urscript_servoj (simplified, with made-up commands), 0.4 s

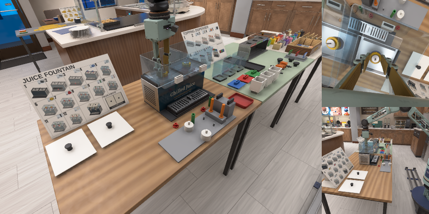R joints 26 46 70 0 64 167, 876 -416 202, 0 0 -100, 23 97 0, 46. Torso joints 23. Base. Camera 518 269 558, 39 -69 -61, -89 -45 -6
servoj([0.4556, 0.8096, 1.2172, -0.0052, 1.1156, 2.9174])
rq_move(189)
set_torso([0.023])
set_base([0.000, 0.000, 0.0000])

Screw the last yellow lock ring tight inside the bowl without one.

servoj([0.4556, 0.8097, 1.2171, -0.0052, 1.1157, 2.9279])
rq_move(172)
